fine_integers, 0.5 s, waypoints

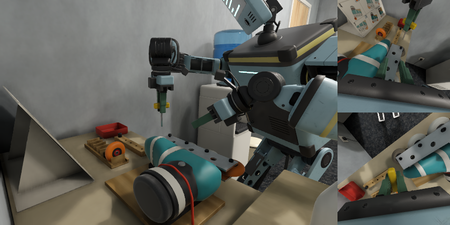R 551 -22 192, -1 0 -100, -2 100 0, 15. L 487 143 183, 44 -69 -58, -84 -54 1, 31. Base. Camera 770 632 357, -34 -91 -25, -94 35 1
55102,-2167,19157,291,-31361,54,1526,48656,14272,18291,21577,-11721,11042,3052,0,0,0

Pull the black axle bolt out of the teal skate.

59693,-9580,17651,-15862,-27108,106,0,48899,12412,17931,22294,-11321,10882,3052,-2,5,-1
